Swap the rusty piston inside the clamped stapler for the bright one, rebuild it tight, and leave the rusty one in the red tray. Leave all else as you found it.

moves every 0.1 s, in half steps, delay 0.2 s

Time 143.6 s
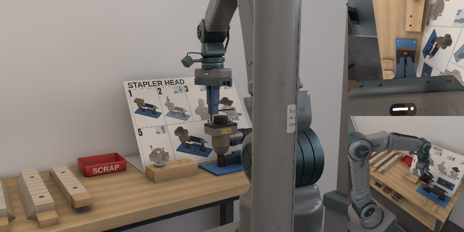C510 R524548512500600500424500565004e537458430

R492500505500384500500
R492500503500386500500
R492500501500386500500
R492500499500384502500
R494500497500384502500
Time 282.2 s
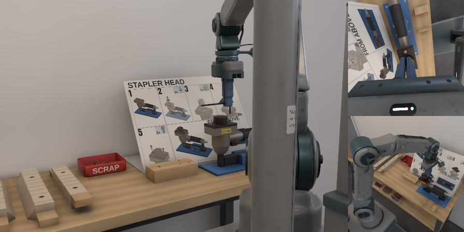C510 R536544518500600500545500410004e548459434

R500500500500490500500
R500500500
hold
hold
R500504500
R500508500498500502500
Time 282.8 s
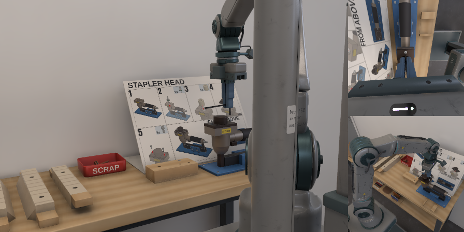C510 R536545517500600501555500416004e548459434

R500510500
R502510502
R502508500
R500506500
R500506500
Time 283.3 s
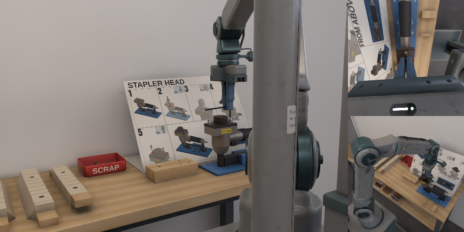C510 R537547518499600500555500416004e548459435

R498508500
R500506500
R500504500
hold
hold
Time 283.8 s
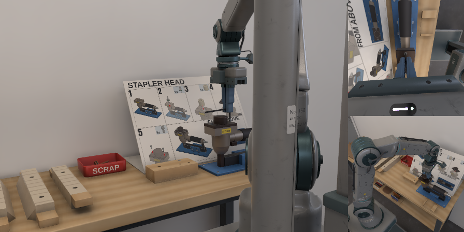C510 R536548518499600500555500416004e548460435

R498500502500548498500
R497500506500596498500
R499500508502612500500
R499500508502612500500
R501500508502612500500
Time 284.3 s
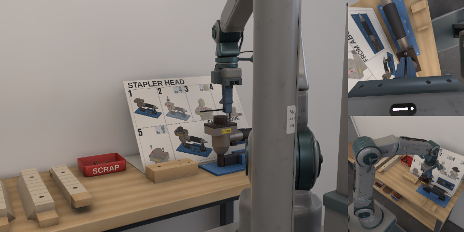C510 R536548519500600500502500400004e547460436

R503500508500612498500
R505500506500614500500
R505500506502614500500
R506500503502614498500
R506500503500612498500
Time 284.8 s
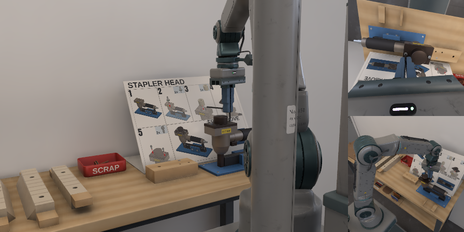C510 R537548520499600500414500450004e544460437

R508500501500612500500
R508500499502614500500
R508500499502614498500
R508500497500612498500
R506500495502614500500
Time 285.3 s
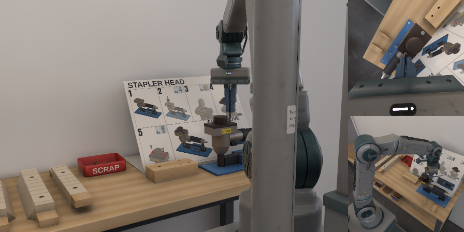C510 R539548520500600500414500551004e542460437

R505500493502614498500
R503500494500612498500
R503500494500612500500
R501500492502614500500
R499500492502614498500
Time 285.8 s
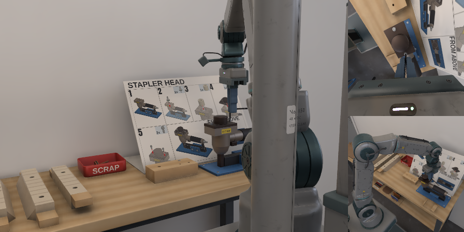C510 R540548519500600500502500600004e540460436

R497500494500614498500
R495500494500606498500
R498500496500566500500
R500500498500524500500
hold
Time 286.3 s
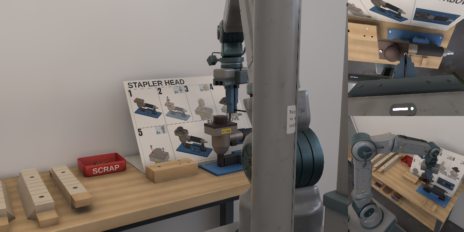C510 R539549517500600500581500558004e537459434

hold
R500494500500490500500
R502490502500474500500
R502490504498438500500
R505496506498402500500
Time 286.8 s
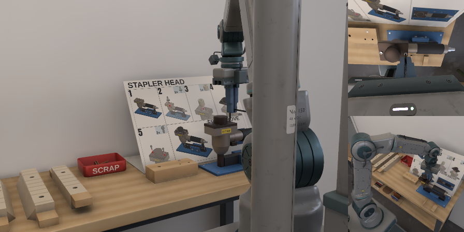C510 R539547517500600500577500564004e538459434

R505500508500386500500
R503500508500384502500e517500507
R499500508498384502500
R499500508500384502500
R495500507500384502500
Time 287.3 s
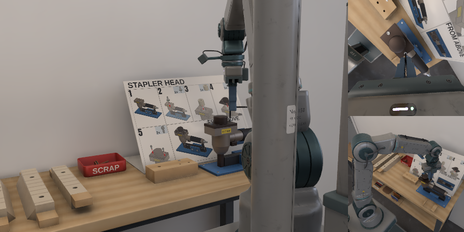C510 R540547519500600500487500599004e541460436

R495498507500384500500
R495500507500384500500
R492500503498382500500
R492500501498382500500
R492500501500384502500
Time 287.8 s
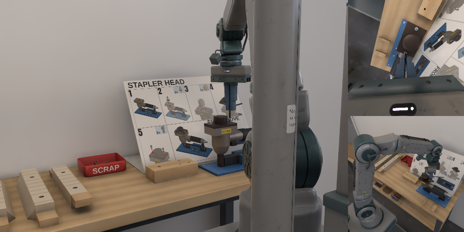C510 R539547521500600500406500533004e543460437

R492500499500384502500
R494500497500384500500
R493500495500382500500
R493500495498382500500
R497500492498384500500
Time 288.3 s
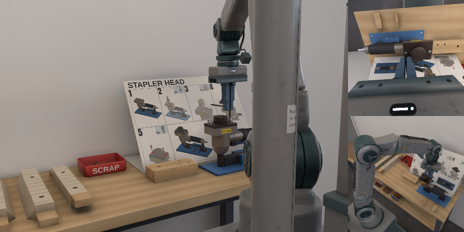C510 R536547520500600500427500431004e544460437

R499500492500384502500
R499498492500382502500
R501500492500382500500
R503502492498384500500
R505500492498384502500
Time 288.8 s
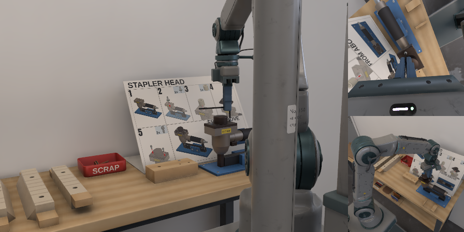C510 R536547518500600500528500404004e547459435

R506500495498384502500
R506500497500392500500
R506500499500432500500
R502500500500474500500
R500502500
